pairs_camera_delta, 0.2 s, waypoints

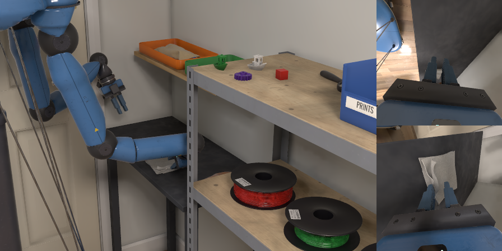R -56 139 2028, -33 36 87, -29 -92 26, 26. L -277 -66 2256, 42 89 19, 82 -46 34, 17. Base. Camera 899, 0 -93 -36

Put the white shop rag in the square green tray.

R: position x=+7 y=-1 z=-12 rotation rx=-1.0 ry=+0.2 rz=-0.5 | base forward=+0 left=+0 turn_left=+0.0
